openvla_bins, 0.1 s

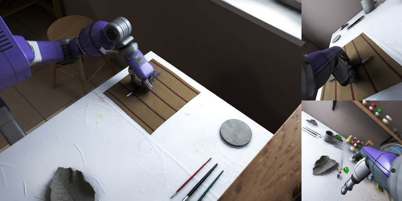R -358 94 595, 0 62 78, 63 61 -48, 96, tips 15 -12 123, 21 106 124, 4 106 125, -13 107 122. L -33 -44 1061, 4 64 76, -74 -50 46, 8, tips 17 -31 106, 18 -64 108, 6 -44 74, -10 -40 66. Base. Camera 1552, 0 -62 -78

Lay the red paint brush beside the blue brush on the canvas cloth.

128 128 128 128 128 128 255 128 128 128 128 128 128 128 128 128 128 128 128 128 125 124 128 128 128 23 128 128 128 128 128 128 128 128 128 128 128 128 128 128 128
